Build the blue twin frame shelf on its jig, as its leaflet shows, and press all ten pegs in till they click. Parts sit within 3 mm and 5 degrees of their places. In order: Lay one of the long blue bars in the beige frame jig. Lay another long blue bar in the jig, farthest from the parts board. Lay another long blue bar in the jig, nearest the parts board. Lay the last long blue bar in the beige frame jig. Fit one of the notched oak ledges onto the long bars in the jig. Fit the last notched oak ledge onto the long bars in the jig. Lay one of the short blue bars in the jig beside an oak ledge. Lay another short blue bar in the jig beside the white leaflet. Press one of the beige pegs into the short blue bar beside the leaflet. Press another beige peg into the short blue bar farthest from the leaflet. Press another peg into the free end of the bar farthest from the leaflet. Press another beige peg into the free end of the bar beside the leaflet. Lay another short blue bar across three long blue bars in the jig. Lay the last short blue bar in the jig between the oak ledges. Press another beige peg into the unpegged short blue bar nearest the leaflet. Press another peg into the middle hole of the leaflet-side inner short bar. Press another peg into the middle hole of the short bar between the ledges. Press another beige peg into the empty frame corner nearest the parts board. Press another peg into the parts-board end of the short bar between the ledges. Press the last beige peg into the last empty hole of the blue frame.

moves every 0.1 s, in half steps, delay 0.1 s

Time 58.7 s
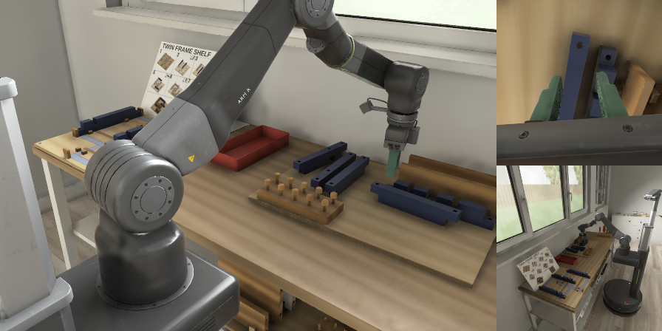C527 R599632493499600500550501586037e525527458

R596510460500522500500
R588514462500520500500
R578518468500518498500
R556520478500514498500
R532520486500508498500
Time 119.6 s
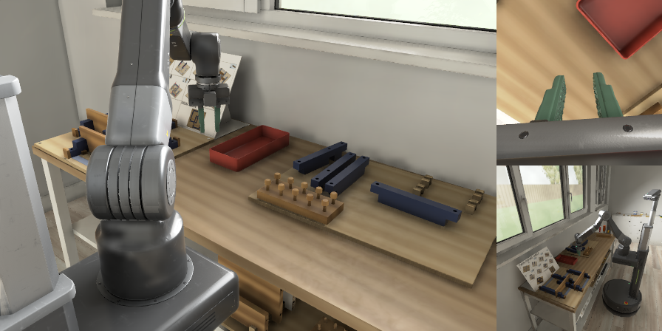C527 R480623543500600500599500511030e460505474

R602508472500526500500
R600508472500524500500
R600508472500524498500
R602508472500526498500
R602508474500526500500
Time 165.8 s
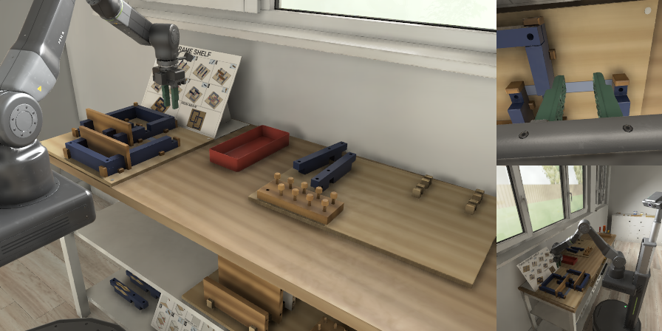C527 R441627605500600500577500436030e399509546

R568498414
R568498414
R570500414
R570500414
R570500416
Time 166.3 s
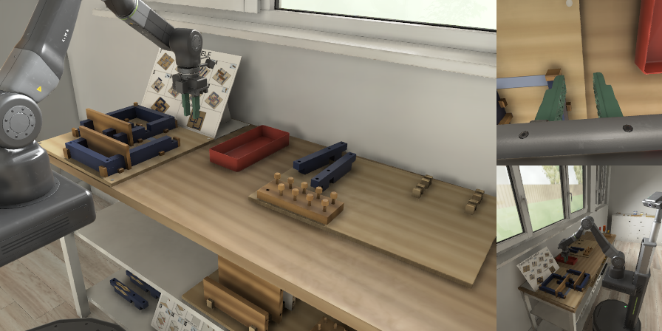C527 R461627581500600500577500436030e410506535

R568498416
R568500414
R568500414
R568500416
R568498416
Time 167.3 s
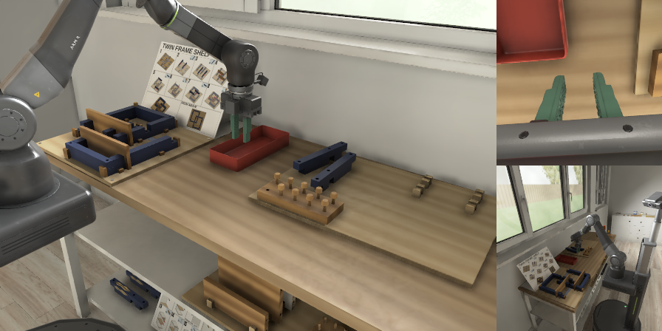C527 R500627535500600500576501435030e434509514

R568504416
R564508418500500498500
R560512426
R544518446
R526518466
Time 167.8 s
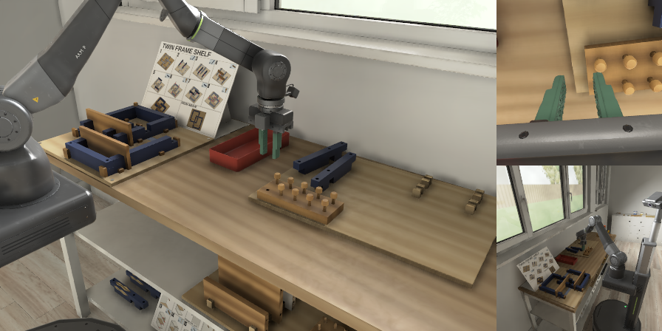C527 R519631513500600501576501435030e445516504

R510510484
hold
hold
hold
hold
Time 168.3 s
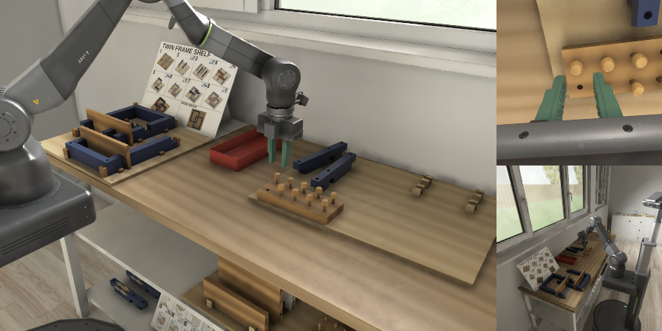C527 R521632511500600500576500435030e447518504

R496498502
R494500504
hold
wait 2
R498510500
R496524502
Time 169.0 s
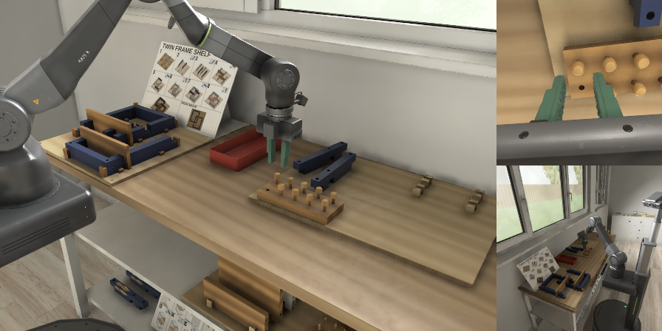C527 R521633511500600500576500435030e447518504

R496532502
R498532502
R498528500
R498520500
hold
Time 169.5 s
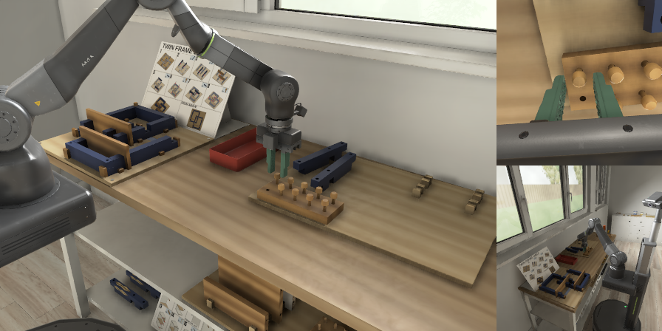C527 R520641512500600500576500435030e450522505

R498500500
R496498500500500500470
hold
hold
hold
hold
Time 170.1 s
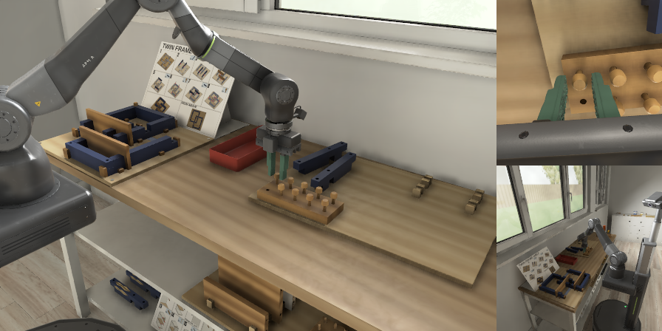C527 R520642512500600500576500435016e450523505

hold
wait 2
R498476500
R498450500
R496426500
R488414502
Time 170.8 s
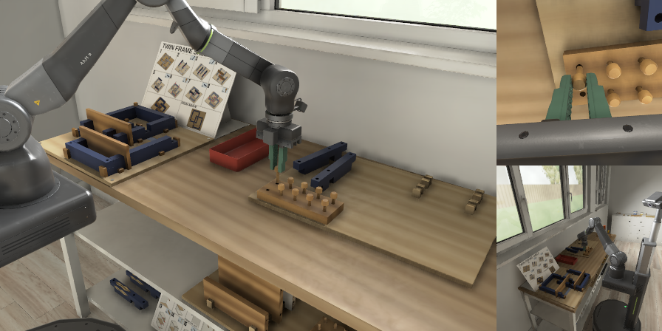C527 R520633512500600500576500435015e447518504

R462420512
R434436524
R414456532
R402474536
R396486538
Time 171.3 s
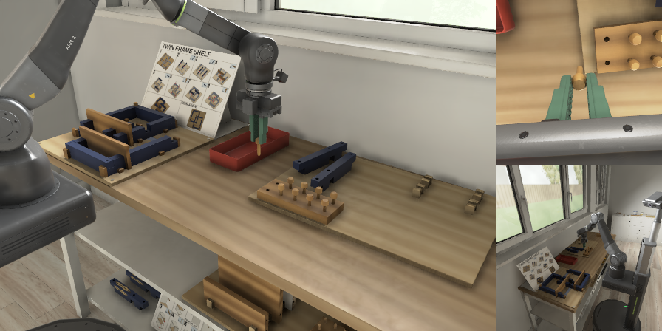C527 R499618519501600500576500435015e430502504

R394494538
R394498538
R396500538
R396502540
R396502538
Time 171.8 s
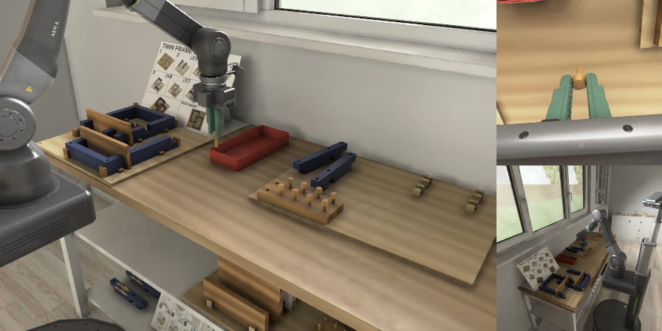C527 R474618529501600500576500435015e412493507

R396502538
R396504538
R394504538
R396502538
R396502538
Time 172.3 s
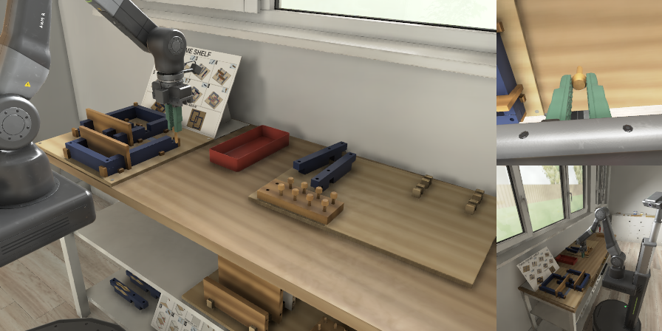C527 R445619539501600500576499435015e396487509

R396502538
R396502538
R396504538
R398504540
R398504540
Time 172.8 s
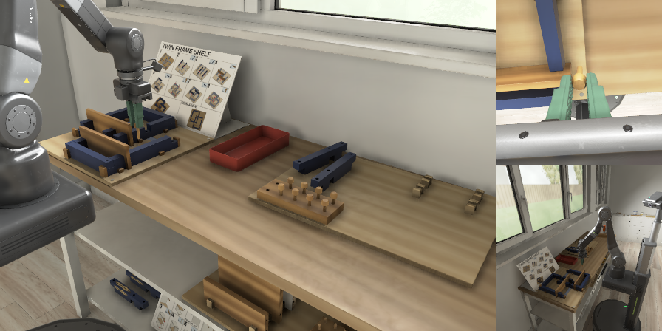C527 R413620551501600500576499435015e382485510

R396504540
R396502540
R398504540
R398506538
R398510540
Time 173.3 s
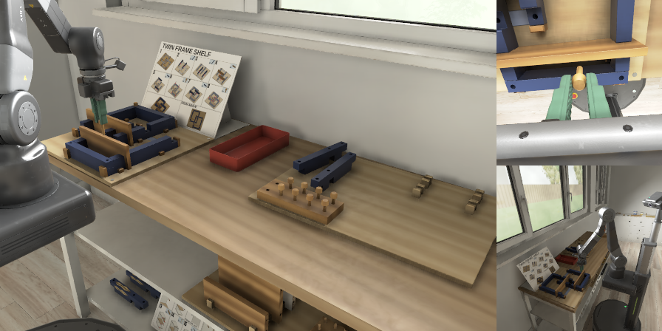C527 R388621560501600500576499435015e369485513

R398514540
R402522538
R412530534
R440534526
R468532516
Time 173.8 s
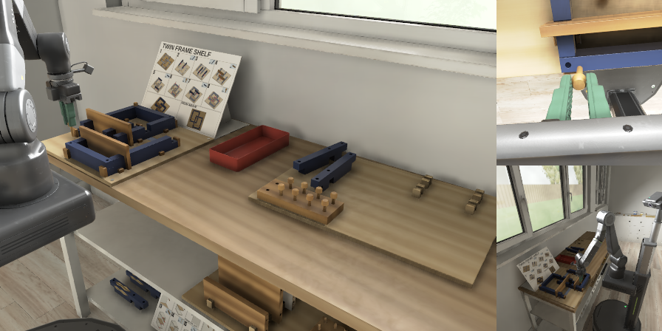C527 R364628569501600500576499435015e357489523

R488520506
hold
hold
hold
hold
hold
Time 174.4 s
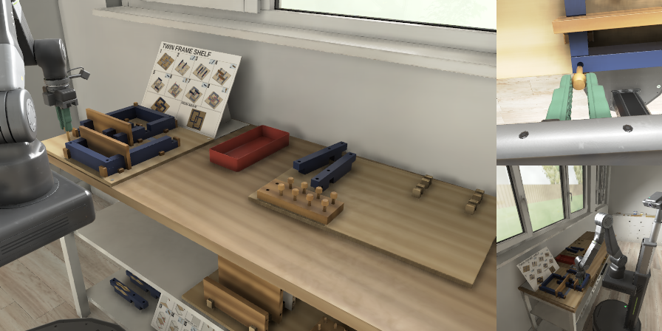C527 R362631570500600500576500435015e356491525

R504500498
hold
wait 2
R502494498502500502500
R504490498502500504500
R504498498
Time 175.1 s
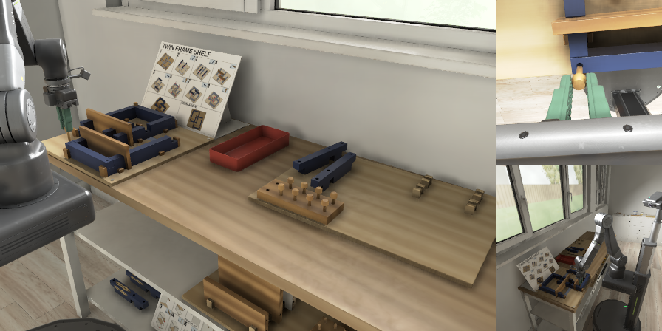C527 R363630569499600501576502435015e357490524

R502510498
R500518498
R500522498
R502524498
R502524498
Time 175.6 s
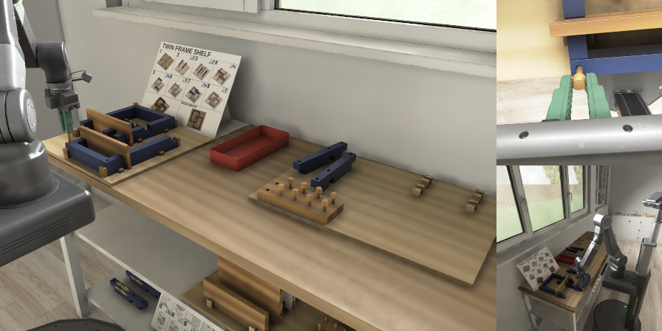C527 R363634569499600501576502435015e356493529

R502522498
R502522498
R502520498
R500524498
R500524500
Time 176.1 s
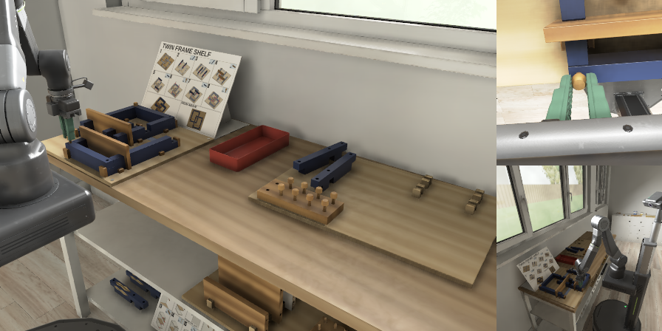C527 R363640569499600501576502435015e355496534

R502518500
R502510500
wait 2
R502504498
R502500498500500500512
R502498498
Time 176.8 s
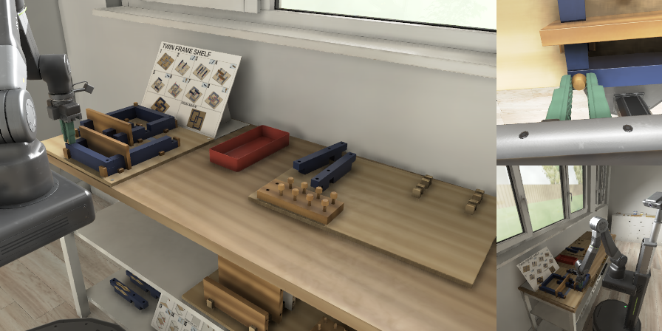C527 R363641569499600501576502436015e355497535

hold
hold
hold
hold
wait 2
R502480498
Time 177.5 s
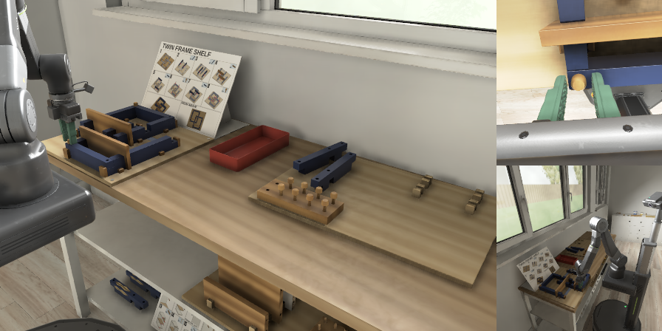C527 R363641569499600501576501436027e355497535

R508458496
R534446482
R560446470500502500503
R580458462
R590474456500500500500
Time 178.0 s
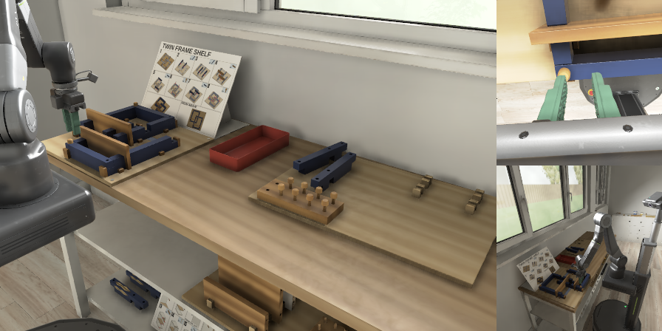C527 R372630565498600501576502435027e363488522

R594484454
R596490452
R598496454
R598500454
R596502452
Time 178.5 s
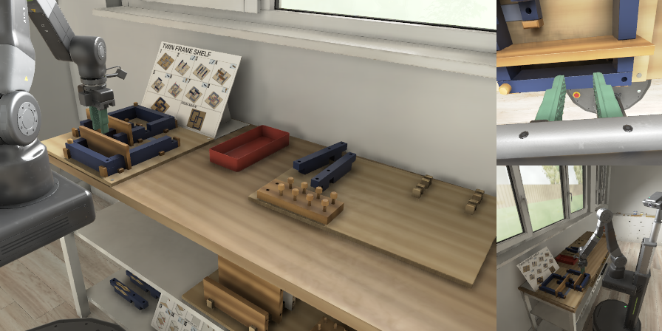C527 R401626552498600501576503435030e377486515

R596502452
R598502454
R598500454
R598500454
R596502454498500496500
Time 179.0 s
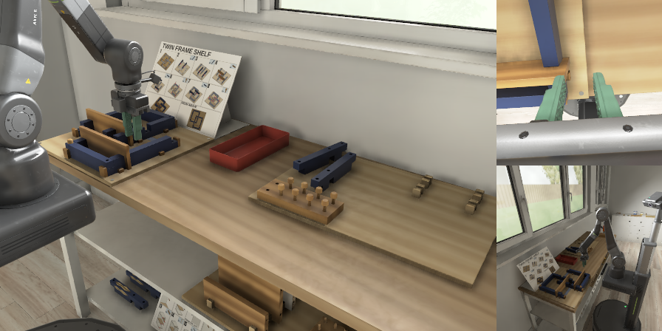C527 R425626541498600501576503435030e391487512

R598502454
R598502454
R596502454
R596502454
R596500454
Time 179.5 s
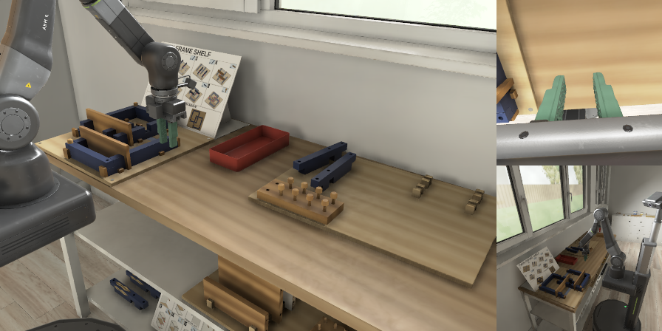C527 R454627527499600501576502435030e407491509

R596500454
R596500454
R596500454
R594500454
R594500454
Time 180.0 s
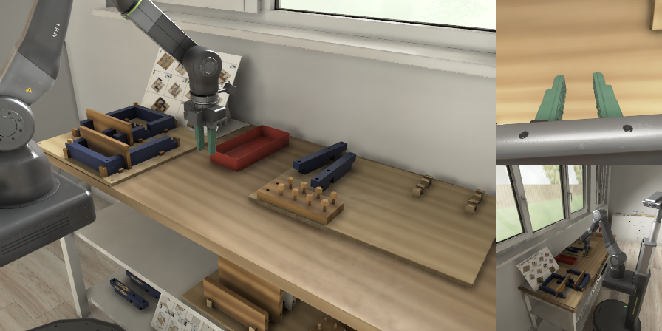C527 R481627515499600501576501435030e423498504

R594500454
R594502454
R594504456
R592504456
R588508456
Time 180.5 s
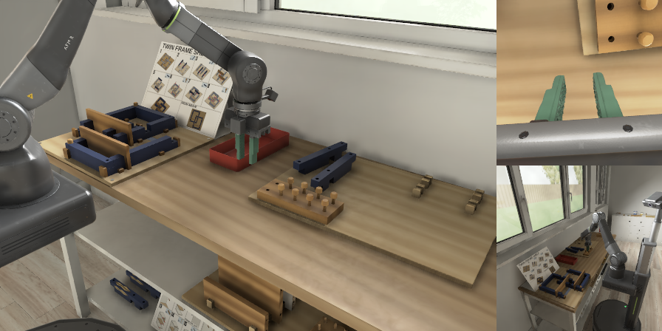C527 R505628504499600501576501435030e439508499

R580512460
R558518472
R534518484
R514510492
hold
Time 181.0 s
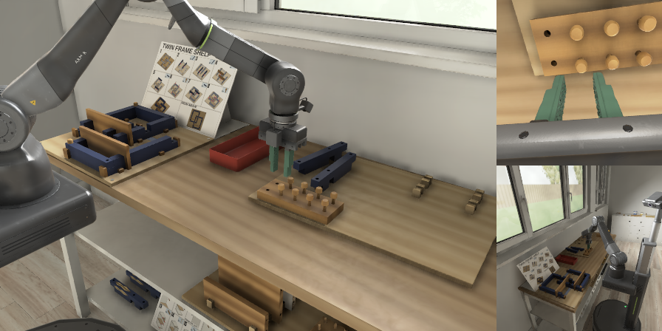C527 R522632496499600501576501435030e449517496

R496498500500500498500
hold
hold
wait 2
R496498500
R494498502
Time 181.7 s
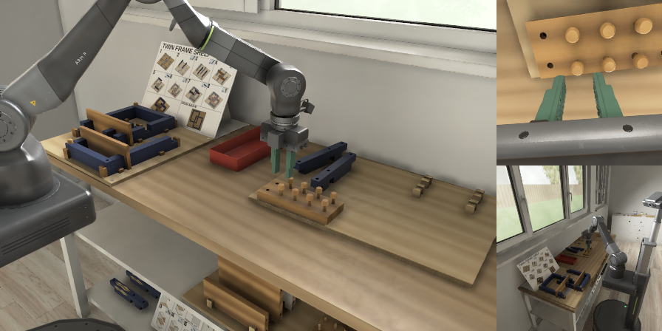C527 R522632496500600501576501435030e448517496

hold
hold
hold
R498510500
R498524500498500498500
R498534500
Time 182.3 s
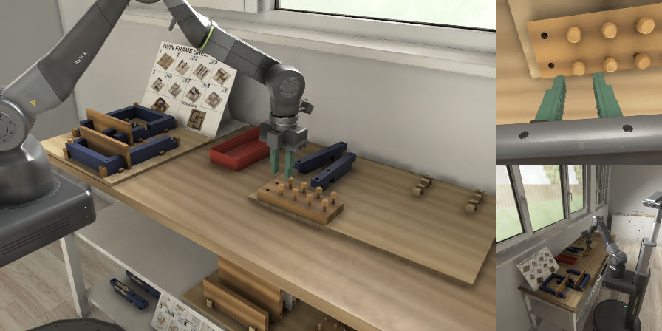C527 R522635496500600500576500435030e449518496

R498534500
R496526500
R496518500
R498510500
R498502500
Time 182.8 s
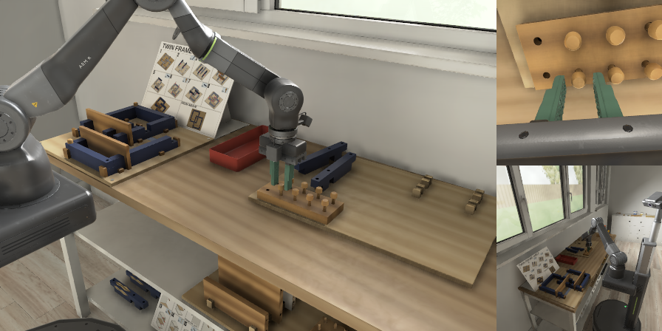C527 R522642496500600500576500435030e452522497

hold
R498496500500500500470
R498498500
hold
hold
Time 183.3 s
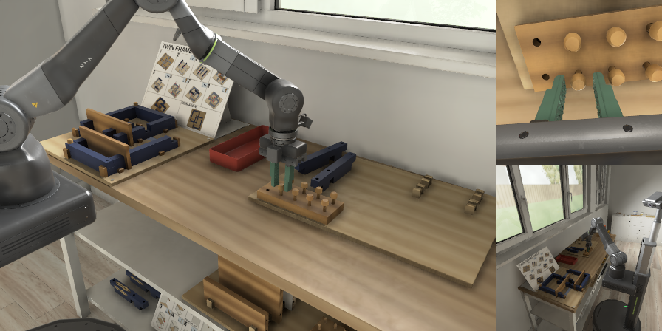C527 R522642496500600500576500435025e452522497

hold
hold
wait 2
R496476500
R496452500
R496428500
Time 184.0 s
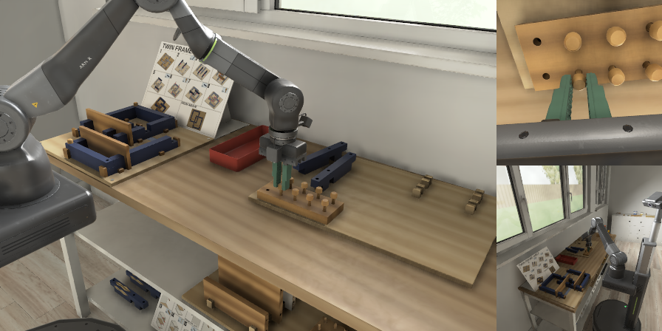C527 R522637496500600500576499435015e450519497

R492416502
R468422510
R438438520
R416458530
R404476534
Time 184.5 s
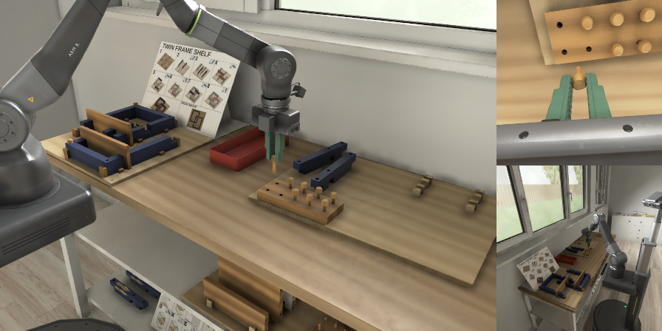C527 R513620499501600500576499435015e436505497

R398490534
R396496534
R398502536
R398504536
R396506534
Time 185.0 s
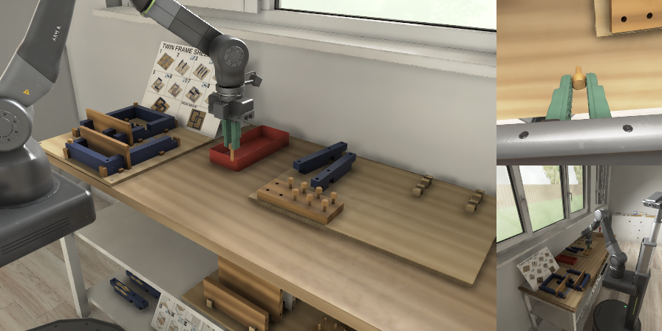C527 R485619509501600500576499435015e418494500

R396506534
R398506536
R398506536
R398506534
R398506534
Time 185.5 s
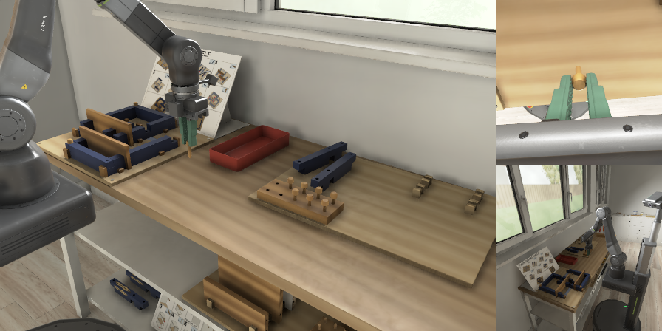C527 R457621518501600499576499435015e402487502

R398506534
R398508534
R398508536
R400508536
R400510536
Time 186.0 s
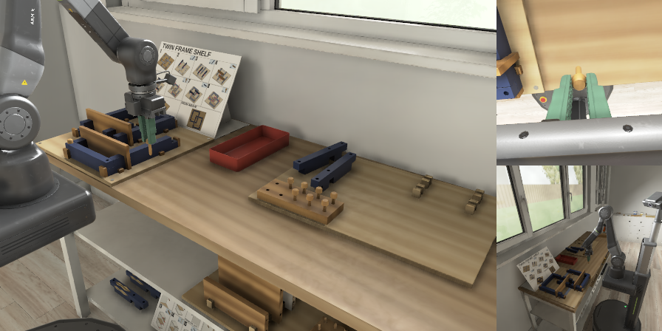C527 R426623529501600499576499435015e387484504

R400514536
R402518534
R412520532
R436522524
R460522514
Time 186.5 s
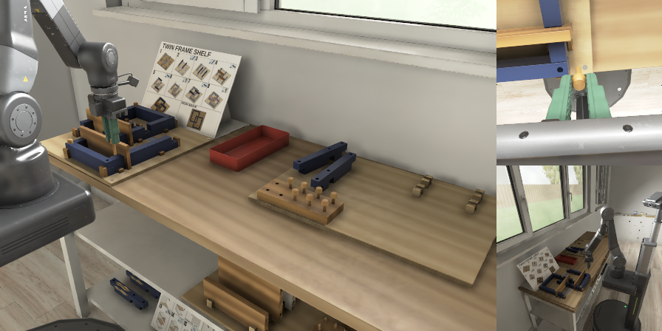C527 R402628537501600499576499435015e377484511

R482514506
hold
R500500500
hold
hold
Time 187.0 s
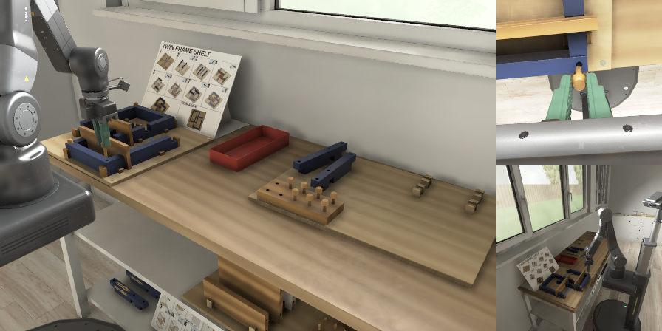C527 R400630538500600500576499435015e377485513

hold
R502500500
R504502498
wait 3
R500494502500500498500
R500492502498500498500
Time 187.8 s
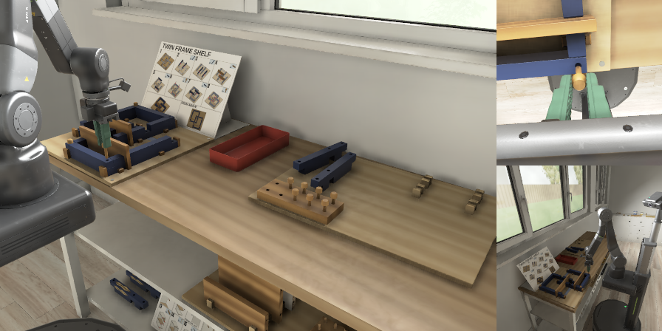C527 R400630538501600500576499435015e377485513

R498500500498500498500
R498512500
R500518500
R502522498
R500524498
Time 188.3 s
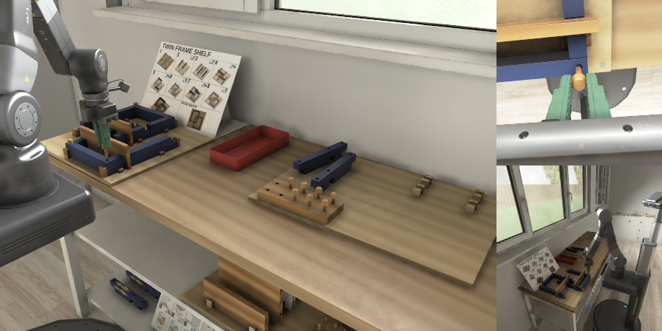C527 R400633538502600498576498435015e377487518

R500526500
R500524500
R500520500
R500518500
R500522498
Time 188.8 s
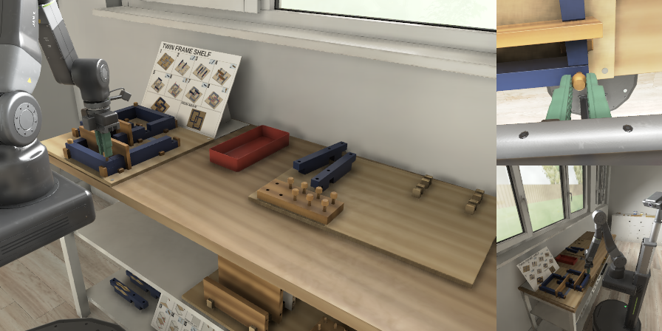C527 R400639538502600499576498435015e379491526

R500522500
R500518500
R500512500
hold
hold
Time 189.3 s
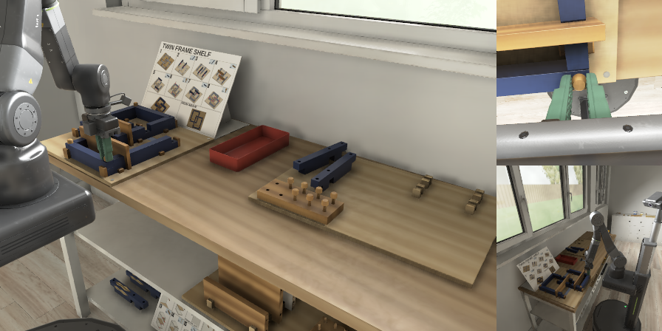C527 R400641538502600499576498435015e380493529

R500504500
R500500500500500500512
R500498500
hold
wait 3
R502478498
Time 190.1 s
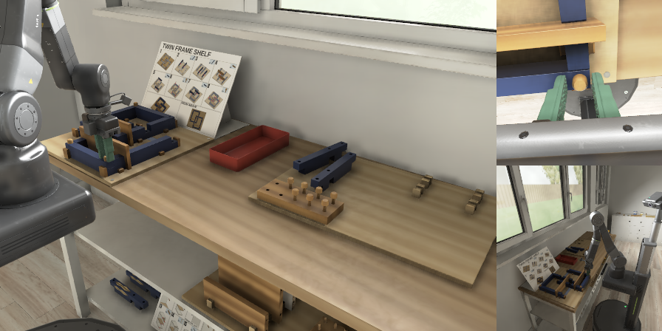C527 R400641538502600499576498435027e380493529

R510456496
R538446486
R568448480500500500503
R590460476
R600474472500500500500
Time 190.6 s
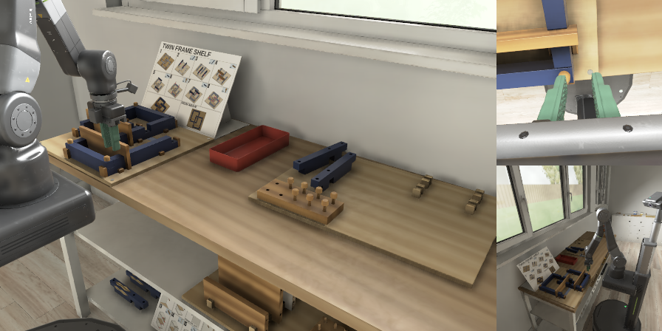C527 R413629535502600499576498435027e383485511

R604486472
R606492470500500500500
R606498470
R606500470
R608500472
